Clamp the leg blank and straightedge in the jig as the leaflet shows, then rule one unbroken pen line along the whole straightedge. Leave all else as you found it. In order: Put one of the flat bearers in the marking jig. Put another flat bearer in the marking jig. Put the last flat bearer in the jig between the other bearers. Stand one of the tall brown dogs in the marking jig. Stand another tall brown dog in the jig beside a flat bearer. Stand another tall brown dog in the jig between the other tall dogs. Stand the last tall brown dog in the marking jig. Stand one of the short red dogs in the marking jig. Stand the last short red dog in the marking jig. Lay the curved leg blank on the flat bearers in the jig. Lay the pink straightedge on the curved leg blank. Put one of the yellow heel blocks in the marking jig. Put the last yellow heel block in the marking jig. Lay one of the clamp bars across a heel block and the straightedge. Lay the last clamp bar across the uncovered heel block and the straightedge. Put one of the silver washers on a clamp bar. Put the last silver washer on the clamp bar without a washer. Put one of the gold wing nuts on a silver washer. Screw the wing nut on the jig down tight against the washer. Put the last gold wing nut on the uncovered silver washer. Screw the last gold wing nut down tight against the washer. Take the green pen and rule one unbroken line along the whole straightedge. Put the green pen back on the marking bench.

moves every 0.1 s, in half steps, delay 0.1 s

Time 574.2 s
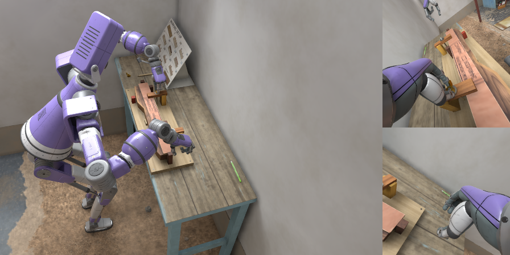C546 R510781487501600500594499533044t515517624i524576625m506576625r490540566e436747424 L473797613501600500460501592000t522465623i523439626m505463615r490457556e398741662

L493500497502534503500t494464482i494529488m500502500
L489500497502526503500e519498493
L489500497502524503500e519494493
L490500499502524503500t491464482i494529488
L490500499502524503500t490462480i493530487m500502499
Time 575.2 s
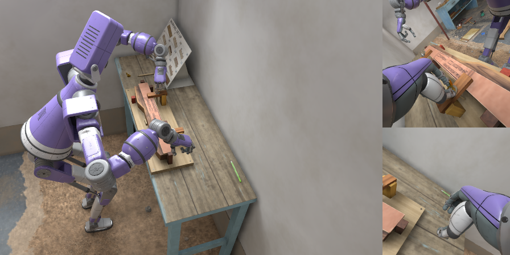C546 R510781487500600500594500533044t515517624i524576625m506576625r490540566e436747424 L473797613501600499498501600000t524464624i523438628m505467615r490457556e405742660

L498500501
hold
hold
Lt492465483i495525491
Lt494487496i499511497
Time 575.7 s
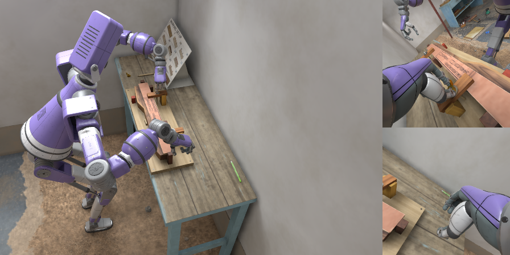C546 R510781487500600500594499533044t515517624i524576625m506576625r490540566e436747424 L473797613502600499491501600000t524464624i523438628m504469614r490457556e404742660

Lt500501500i501500500m500499500
Lt501502500i501500500m500498500
Lt499502500i500499500m501497501
Lt498502500i500498500m501497501
Lt497504499i500493499m501492502r500500501
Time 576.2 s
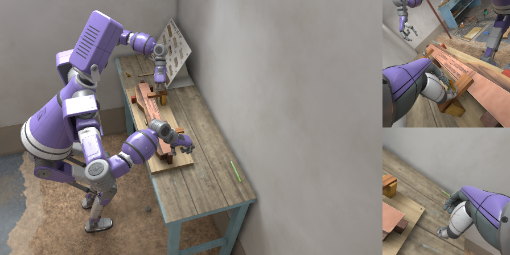C546 R510781487500600500594499533044t515517624i524576625m506576625r490540566e436747424 L473797613502600499493501600001t525467625i523436628m504466615r490457556e405742660

Lt493510500i501490499m501482506r500501505
Lt490516499i501487497m501473508r500501505
Lt489520499i501488496m501473507r500501505
Lt495510500i500496498m501479504r500501505
Lt499500501i500502500
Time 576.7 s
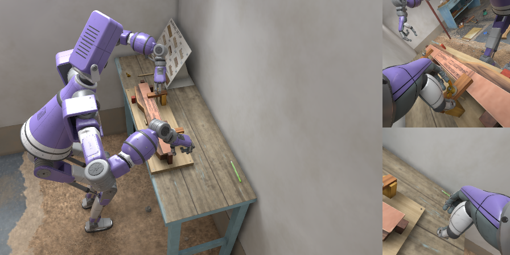C546 R510781487500600500594499533044t515517624i524576625m506576625r490540566e436747424 L473797613501600499493501600046t514487624i524421624m506432624r490459563e405742660

L500498500t501494501m500494501
L500484500t501495500i500503500
L499466503500498500500m500499500
L491448512500490500500i500501500e477476505
L483438522500482500500r500501501e464474510
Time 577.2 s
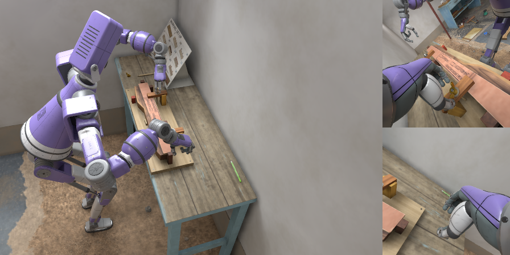C546 R510781487500600500594499533044t515517624i524576625m506576625r490540566e436747424 L472791614501600499491501600040t515481624i524425625m506426625r490459565e403740660

L474452535500472500500e444480516
L468478543500466500500
L465496550500462500500
L465500550500460500500
L465502550498460501500
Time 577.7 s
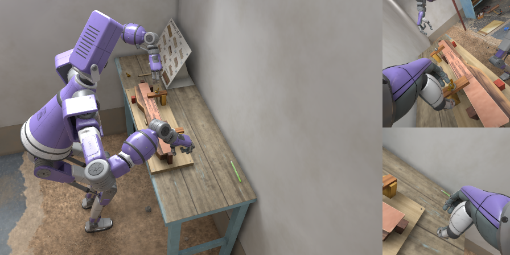C546 R510781487500600500594499533044t515517624i524576625m506576625r490540566e436747424 L465784625502600500461501592040t515481624i524426625m506426625r490460566e386738665

L465500550499460503500
L465500550501460502500
L464500548500462500500
L463500551500460500500
L465498550500460500500
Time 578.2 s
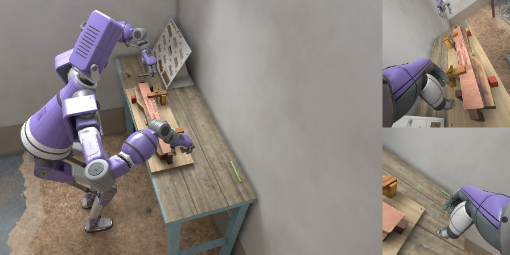C546 R510781487500600500594499533044t515517624i524576625m506576625r490540566e436747424 L455784638501600500431501573040t515481624i524426625m506426625r490460566e368743666

L467500549500462500500
L465500550500462500500
L463500551501460502500
L465500550501460502500
L465500547500462500500
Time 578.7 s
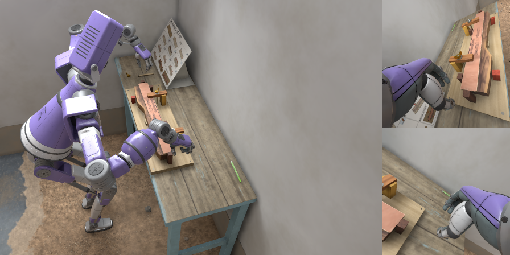C546 R510781487500600500594499533044t515517624i524576625m506576625r490540566e436747424 L446784651501600501410501544040t515481624i524426625m506426625r490460566e353748663

L464500548500462500500
L465500550498462501500e459522483
L465500550498460501500e463522483
L465500550501460502500e466522483
L465500550501462502500
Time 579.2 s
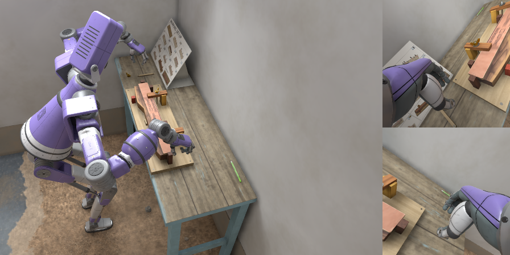C546 R510781487501600500594499533044t515517624i524576625m506576625r490540566e436747424 L437784664501600500401501510040t515481624i524426625m506426625r490460566e342753659

L465502550500462500500
L465500550500460500500
L464500548500460500500
L465500547501462502500
L465500550501460502500
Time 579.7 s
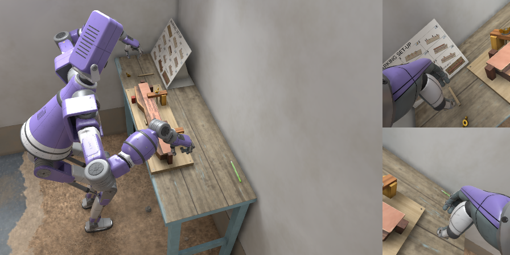C546 R510781487500600500594499533044t515517624i524576625m506576625r490540566e436747424 L428784677500600500403500476040t515481624i524426625m506426625r490460566e335756655

L465500550500460500500e487510489
L463500551500460500500e487514489
L465500550500460500500
L465500550500460500500
L465500550500460500500
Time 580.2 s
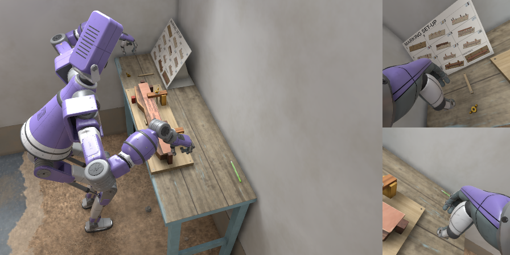C546 R510781487500600500594499533044t515517624i524576625m506576625r490540566e436747424 L419784690501600499418500443040t515481624i524426625m506426625r490460566e331758652

L465500550501462502500
L465500550501462502500
L469502545500464500500
L472506538500468500500e503504501
L480512529500478500500
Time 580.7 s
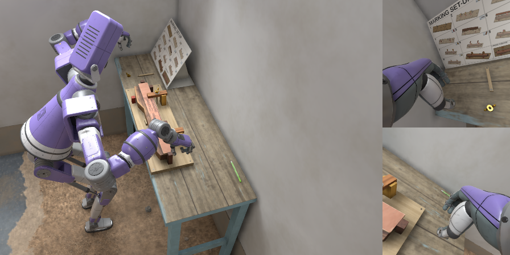C546 R510781487501600500594499533044t515517624i524576625m506576625r490540566e436747424 L411785702500600499441500420040t515481624i524426625m506426625r490460566e330757652

L489518516500486500500
L495514508
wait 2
L500500500
B500496500
B500489500
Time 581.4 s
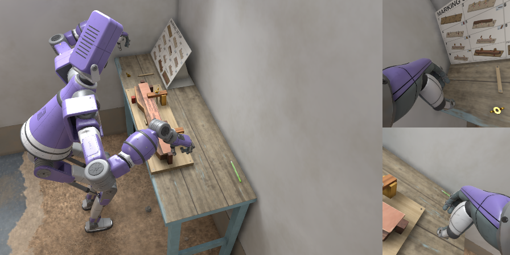C546 R510781487500600500594499533044t515517624i524576625m506576625r490540566e436747424 L409787704500600499446500416040t515481624i524426625m506426625r490460566e330758651

B500481500
B500474499
B501469499
B501467499
B501468500
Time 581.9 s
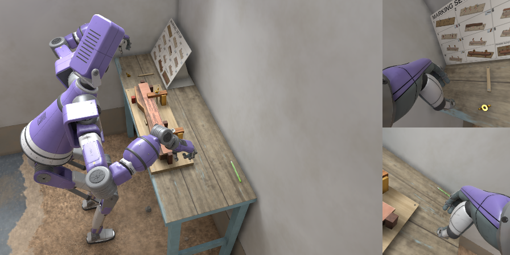C546 R514781476501600500594499533044t515517624i524576625m506576625r490540566e441747412 L414787693500600499445500416040t515481624i524426625m506426625r490460566e335758639

B500472500
B500478500
B500487500
hold
hold
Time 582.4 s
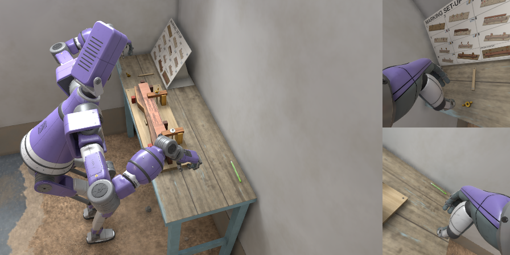C546 R518781464500600500594499533044t515517624i524576625m506576625r490540566e444747402 L418787682500600500445500416040t515481624i524426625m506426625r490460566e339758630

hold
hold
hold
hold
hold
